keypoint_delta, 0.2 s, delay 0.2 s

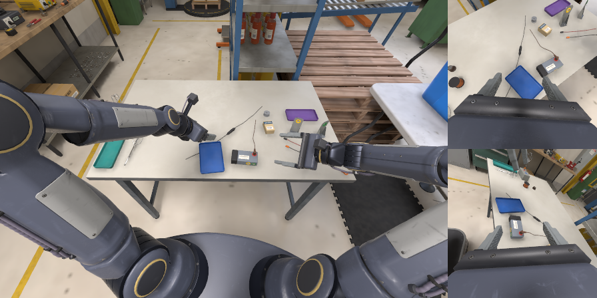R 203 529 395, -76 46 47, 22 -49 84, 88. L -77 509 467, 37 75 55, 76 10 -64, 88. Camera 737, 0 80 60, 100 0 0

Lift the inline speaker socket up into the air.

R491492532523517508477508470 L554518576451527485494531453
